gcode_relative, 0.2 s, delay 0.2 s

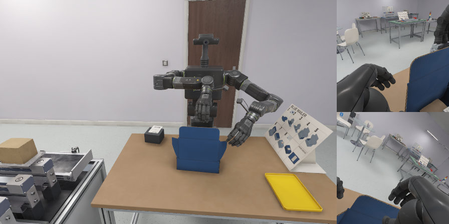R 569 37 322, 32 2 -95, 94 -15 31, 33, tips 15 23 124, 21 70 125, 4 70 126, -13 71 122, -28 86 109. L 580 159 226, 3 -60 -80, -98 14 -14, 58, tips 15 -10 124, 21 -83 125, 4 -83 125, -13 -84 122, -28 -98 105. Base. Camera 1474 30 727, -91 -20 -37, -20 98 -3

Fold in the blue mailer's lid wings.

T1 G91 G1 X3.0 Y2.5 Z-23.8 A-0.7 B-0.1 C1.4 S32.6
T1 M100 (little) 0.0 -2.7 0.1
T2 G91 G1 X5.4 Y5.7 Z-3.3 A1.2 B-5.9 C-12.7 S58.3
T2 M100 (little) -0.5 1.2 0.6
